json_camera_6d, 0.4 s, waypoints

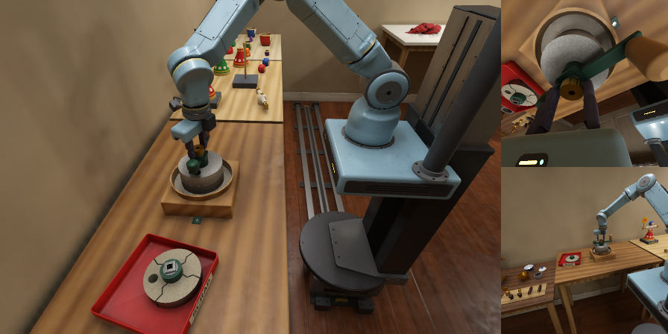R -129 -59 689, 1 77 64, 48 -57 67, 39. Base. Camera 557, -2 -77 -64
{"arm": {"position": [-0.129, -0.059, 0.689], "rotation": [-0.879, -0.301, 0.370, 0.477, -0.565, 0.673], "gripper": 0.039}, "base": [0.000, 0.000, 0.000]}

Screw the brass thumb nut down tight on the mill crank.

{"arm": {"position": [-0.125, -0.055, 0.685], "rotation": [-0.576, -0.516, 0.634, 0.817, -0.369, 0.442], "gripper": 0.026}, "base": [0.000, 0.000, 0.000]}
